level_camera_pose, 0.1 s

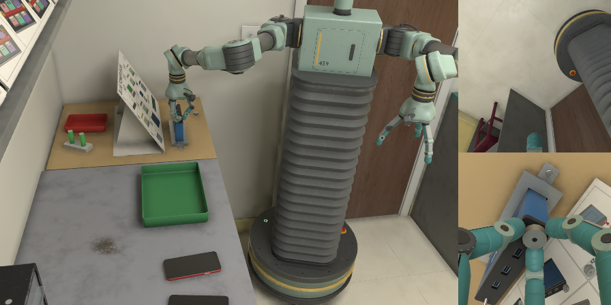R -164 813 1490, 1 100 0, -98 1 -18, 22, tips 0 -18 146, 17 10 146, -16 9 147. L 549 671 1106, 0 100 0, -99 0 15, 142, tips 0 82 147, 71 -41 147, -71 -41 147. Base. Camera 929, 2 54 84, 100 -3 0
R459703622501600500402501482022t500500500i500500500m500500500 L637668526500600500401500515142t500500500i500500500m500500500 B500500500

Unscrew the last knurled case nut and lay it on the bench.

R459703623501600500402501482016t500504501i497498501m501500500
